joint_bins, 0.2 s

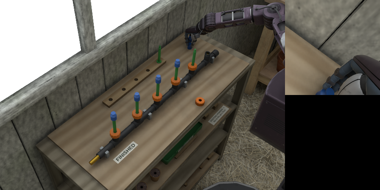R joints 99 48 -122 78 70 -40 55, 625 -296 921, 0 0 -100, 99 -15 0, 12, tips 12 25 104, 20 46 106, 5 52 105, -8 34 55, -18 32 50. Torso joints 663. Base. Camera -67 816 1960, 45 -50 -74, -74 -67 1

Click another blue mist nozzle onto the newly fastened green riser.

129 128 128 129 128 127 128 0 129 135 127 128 129 127 128 125 127 128 128 128 128 128 127 128 128 128 128
